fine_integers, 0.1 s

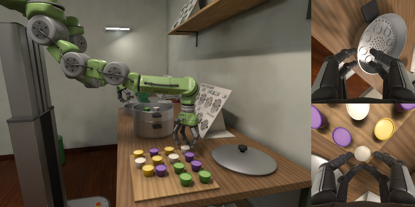R 638 -333 895, 0 0 -100, -61 79 0, 49, tips 18 -33 147, 18 33 147, -18 8 147, -18 -8 147. L 390 528 943, 35 -22 -91, 77 -48 42, 29, tips 18 23 146, 18 -23 146, -18 -23 146, -18 23 147. Base. Camera 365 -1035 1242, 18 96 -21, 98 -19 -2
63762,-33307,89507,10052,-29724,5,4925,1843,-3266,14661,1842,3260,14659,-1842,820,14686,-1843,-818,14686,39025,52823,94316,24039,13397,2878,2940,1829,2273,14634,1842,-2267,14599,-1842,-2286,14623,-1842,2295,14661,0,0,0

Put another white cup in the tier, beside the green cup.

63760,-33390,88114,10054,-29750,22,4875,1843,-3231,14701,1842,3322,14657,-1842,796,14676,-1842,-796,14676,39050,52814,94310,24043,13398,2879,2910,1829,2260,14631,1842,-2205,14595,-1842,-2322,14618,-1842,2311,14593,14,-12,-1
